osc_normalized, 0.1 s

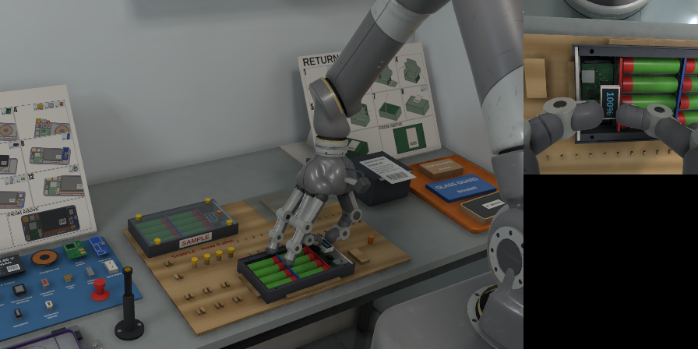R 516 -38 57, -21 10 -97, -1 99 10, 11, tips 0 -19 158, 30 99 175, 0 15 160, -30 95 176. Camera -261 594 720, 75 -47 -47, -49 -87 7

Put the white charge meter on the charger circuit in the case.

[-0.001, -0.001, -0.003, 0.000, 0.000, 0.000, 1.00, 0.000, 0.000, 0.000, 0.000, 0.000, 0.000, 0.000, 0.000, 0.000, 0.000, 0.000, 0.000]
